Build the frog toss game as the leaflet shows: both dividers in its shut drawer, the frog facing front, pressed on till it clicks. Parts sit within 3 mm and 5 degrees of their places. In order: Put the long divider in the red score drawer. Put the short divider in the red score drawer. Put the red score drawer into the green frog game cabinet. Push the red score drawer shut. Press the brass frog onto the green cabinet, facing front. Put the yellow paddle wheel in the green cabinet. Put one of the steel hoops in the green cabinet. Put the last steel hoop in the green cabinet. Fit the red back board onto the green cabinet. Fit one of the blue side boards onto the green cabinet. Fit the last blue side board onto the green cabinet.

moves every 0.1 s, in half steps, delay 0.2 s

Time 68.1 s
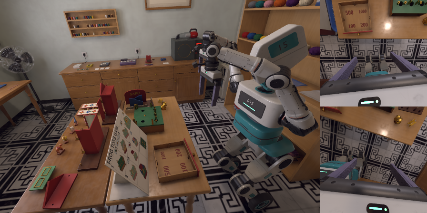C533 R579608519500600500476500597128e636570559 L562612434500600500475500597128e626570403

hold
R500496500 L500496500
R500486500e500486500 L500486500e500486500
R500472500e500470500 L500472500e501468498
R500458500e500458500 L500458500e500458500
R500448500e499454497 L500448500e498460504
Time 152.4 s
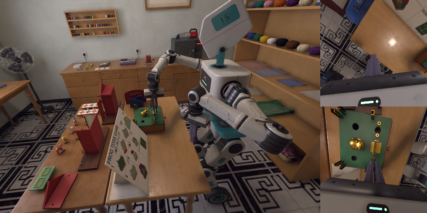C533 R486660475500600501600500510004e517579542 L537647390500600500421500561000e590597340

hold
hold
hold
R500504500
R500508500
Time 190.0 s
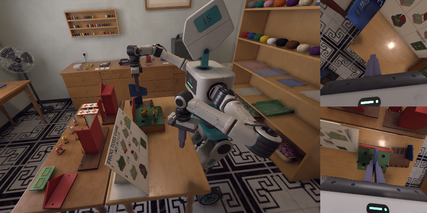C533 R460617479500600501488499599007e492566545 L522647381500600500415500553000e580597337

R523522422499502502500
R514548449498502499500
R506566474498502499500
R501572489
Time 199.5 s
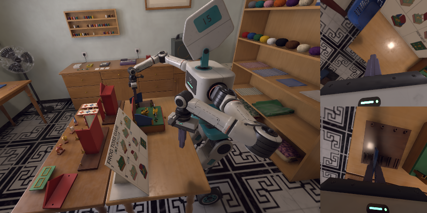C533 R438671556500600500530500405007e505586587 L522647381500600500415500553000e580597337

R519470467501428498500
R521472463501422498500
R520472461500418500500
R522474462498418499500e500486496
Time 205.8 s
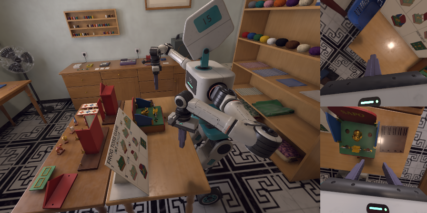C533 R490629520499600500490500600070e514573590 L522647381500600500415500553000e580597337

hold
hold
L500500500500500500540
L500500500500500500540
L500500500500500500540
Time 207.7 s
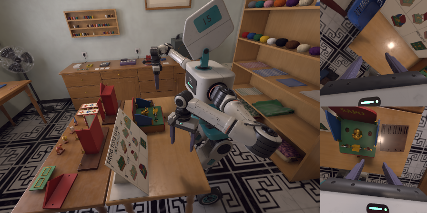C533 R490629520499600500490500600070e514573590 L522647381500600500415500553090e580597337

done
